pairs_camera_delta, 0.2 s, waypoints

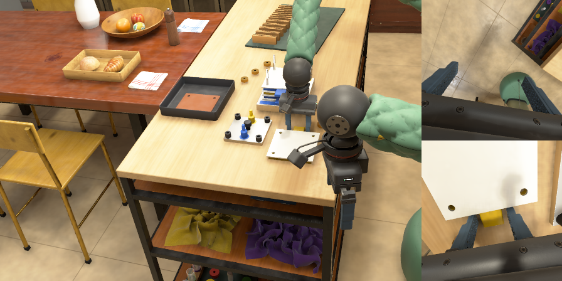R 284 -37 1508, 13 79 61, -94 -10 33, 50. L 249 116 903, 13 79 60, 0 -61 79, 110. Base. Camera 927, -13 -79 -60

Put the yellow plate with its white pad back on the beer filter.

R: position x=+0 y=+0 z=+0 rotation rx=-0.2 ry=+0.0 rz=+0.0 grip=-40 | L: position x=+0 y=+0 z=+0 rotation rx=-0.1 ry=+0.0 rz=+0.0 | base forward=+0 left=+0 turn_left=+0.0
